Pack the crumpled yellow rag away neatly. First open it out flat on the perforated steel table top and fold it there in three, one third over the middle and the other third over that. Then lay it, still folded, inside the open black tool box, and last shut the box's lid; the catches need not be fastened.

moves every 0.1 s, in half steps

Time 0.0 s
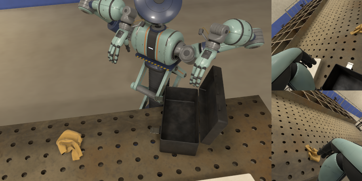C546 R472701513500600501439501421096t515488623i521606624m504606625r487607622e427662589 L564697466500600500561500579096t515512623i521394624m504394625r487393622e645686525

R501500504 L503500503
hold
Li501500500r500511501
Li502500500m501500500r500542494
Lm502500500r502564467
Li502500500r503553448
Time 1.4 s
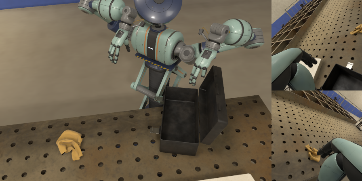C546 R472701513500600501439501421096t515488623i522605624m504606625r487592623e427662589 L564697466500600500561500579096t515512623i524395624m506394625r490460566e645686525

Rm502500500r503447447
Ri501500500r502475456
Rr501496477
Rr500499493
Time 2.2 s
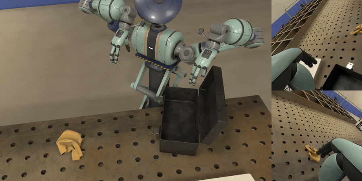C546 R472699513500600501439501421096t515488623i524605624m506606625r490540567e427661588 L564696466500600500561500579096t515512623i524395624m506394625r490460566e645685525

R501456504e494466490 L503456503e487442483
R501448504e494466490 L503448503e485438482
R501448504e496466489 L501448504e483438483
R503456503e493468488 L501456504e485442484
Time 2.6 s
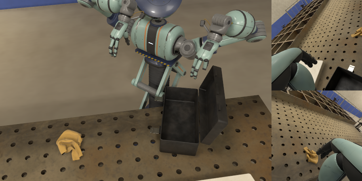C546 R472689513500600501439501421096t515488623i524605624m506606625r490540567e427651589 L564685466500600500561500579096t515512623i524395624m506394625r490460566e644675525

R503458501e493470488 L503458503e485442484
R503458501e493470488 L503458503e487444483
R503458503e493470488 L503460503e487444483
R503460503e493470488 L503460503e487444483
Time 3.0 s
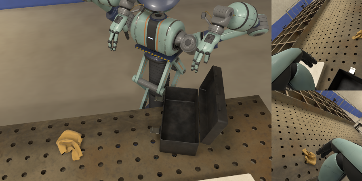C546 R472680513500600501439501421096t515488623i524605624m506606625r490540567e428642589 L564676466500600500561500579096t515512623i524395624m506394625r490460566e644666525

R501460504e493470488 L503460503e487444483
R501460504e491470488 L503458503e487444483
R503464503e491472486 L503466503e489446483
R503478501e490482485 L503478503e489458483
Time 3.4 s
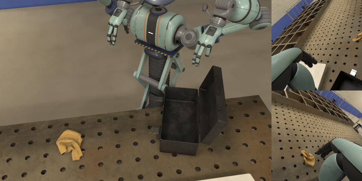C546 R472672513500600501439501421096t515488623i524605624m506606625r490540567e427633589 L564668466500600500561500579096t515512623i524395624m506394625r490460566e645657526

hold
hold
R503498503
hold
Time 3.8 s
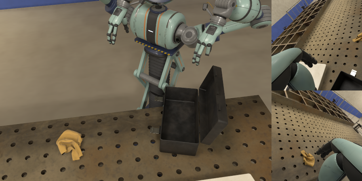C546 R472671513500600501439501421096t515488623i524605624m506606625r490540567e427632589 L564667466500600500562500579096t515512623i524395624m506394625r490460566e645656525

hold
hold
L504500500
L505504496501498504500
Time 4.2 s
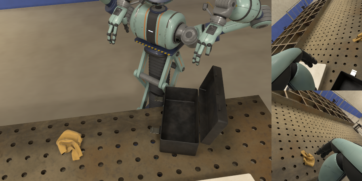C546 R472671513500600501439501421096t515488623i524605624m506606625r490540567e427632589 L564667466500600500561500579096t515512623i524395624m506394625r490460566e645656525

L506508489502498506500
L509510484501498508500
L509516477502496510500
L508522471504494511500
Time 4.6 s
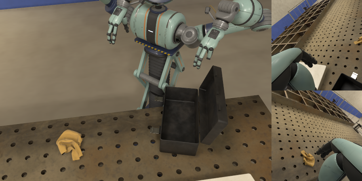C546 R472671513500600501439501421096t515488623i524605624m506606625r490540567e427632589 L565670462494600501560502580096t515512623i524395624m506394625r490460566e646660523

L509526467504494511500
L507532461505494513500
L503540458506494515500e493530447
L499548453506494515500e492540439
